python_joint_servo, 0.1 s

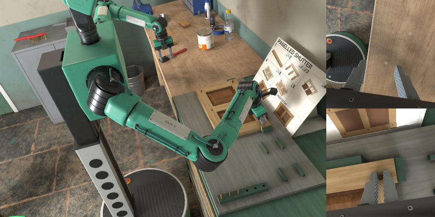R joints 55 34 -67 89 47 -79 50, 685 -189 939, 33 0 -94, 0 -100 0, 10. L joints 86 90 -102 131 -101 78 -47, 376 422 1028, 1 0 -100, 100 1 1, 50. Torso joints 765. Base. Camera 216 -1058 1870, 4 77 -64, 97 -19 -18
right.servo_j([0.963, 0.590, -1.161, 1.557, 0.813, -1.379, 0.873])
right.gripper.move(0.010)
left.servo_j([1.495, 1.567, -1.777, 2.287, -1.767, 1.355, -0.823])
left.gripper.move(0.050)
torso.move(0.765)
base.move(0.000, 0.000, 0.000)

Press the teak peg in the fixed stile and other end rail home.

right.servo_j([0.963, 0.591, -1.162, 1.559, 0.810, -1.379, 0.875])
right.gripper.move(0.022)
